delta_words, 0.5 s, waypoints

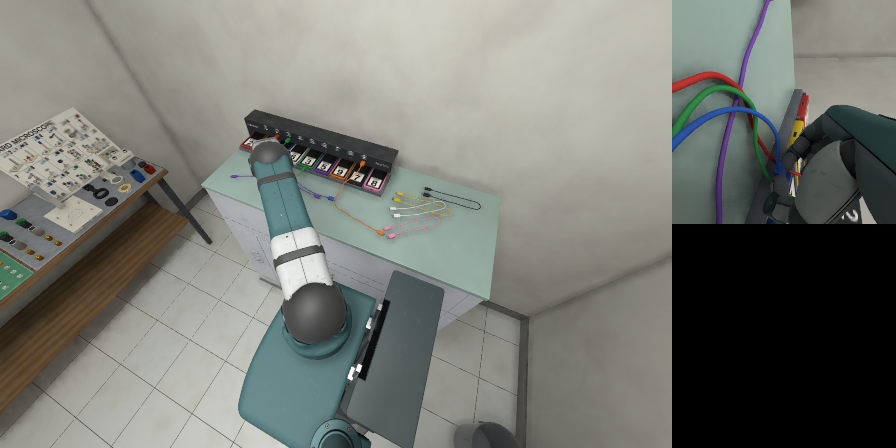R -287 764 897, 29 70 65, -87 -9 49, 2, tips 17 34 107, 18 56 108, 6 45 63. Base. Head -66 55. Camera 784, 0 82 57, 100 0 0

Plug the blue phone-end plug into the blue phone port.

R right 4 down 1 away 1 tipaway 0 close 2t503522487i504480486m500500500 B500500500
